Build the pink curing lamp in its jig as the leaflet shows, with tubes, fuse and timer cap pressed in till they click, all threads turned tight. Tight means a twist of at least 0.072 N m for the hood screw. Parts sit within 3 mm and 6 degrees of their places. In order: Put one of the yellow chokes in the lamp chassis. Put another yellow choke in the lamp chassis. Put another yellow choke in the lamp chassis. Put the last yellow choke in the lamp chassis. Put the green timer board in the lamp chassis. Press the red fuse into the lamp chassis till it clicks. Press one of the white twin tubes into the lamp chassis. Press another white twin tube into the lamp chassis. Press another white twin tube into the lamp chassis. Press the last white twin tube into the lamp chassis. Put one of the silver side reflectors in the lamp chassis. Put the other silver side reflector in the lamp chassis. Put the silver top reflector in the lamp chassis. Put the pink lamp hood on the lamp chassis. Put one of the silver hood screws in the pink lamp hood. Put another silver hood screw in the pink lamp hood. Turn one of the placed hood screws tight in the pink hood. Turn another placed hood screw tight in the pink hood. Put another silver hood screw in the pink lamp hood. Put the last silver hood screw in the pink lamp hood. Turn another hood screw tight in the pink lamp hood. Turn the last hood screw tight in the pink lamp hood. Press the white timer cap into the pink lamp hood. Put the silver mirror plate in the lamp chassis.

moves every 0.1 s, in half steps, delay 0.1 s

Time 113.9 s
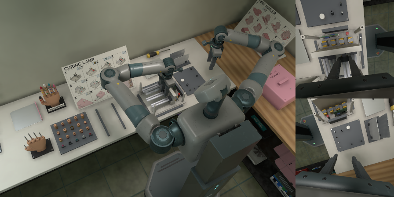C555 R616820546500600500495500600060e698773533 L543845505500600500547500412031e465774473

L510498504
L513498504501500499500
L497498494500500500500
hold
hold
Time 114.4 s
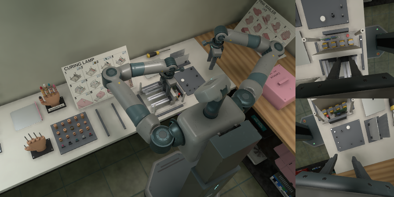C555 R616820546500600500495500600060e698773533 L544845505500600500547500412031e465774474

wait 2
L500500497
L501500499
L504500498501500499500
L507500501
L509498502
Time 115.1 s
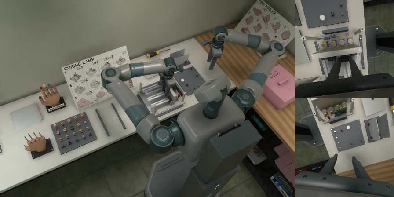C555 R616820546500600500495500600060e698773533 L544845505500600500547500412031e465774474

L509498502
hold
hold
hold
L504500498
L509502502
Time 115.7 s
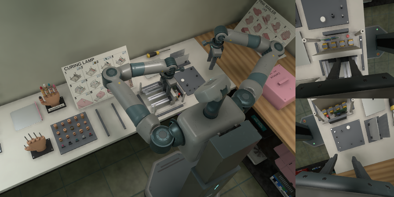C555 R616820546500600500495500600060e698773533 L545845506500600500547500412031e466775475

L514502505
L516504506
L519504506
L522506509
L522506509
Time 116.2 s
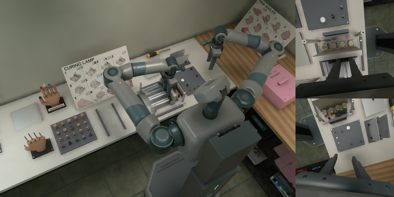C555 R615820545500600500495500600060e697773533 L546845506499600500548500412031e469774476

hold
hold
L509504503
L501500499501500496510
L500500497501500496506
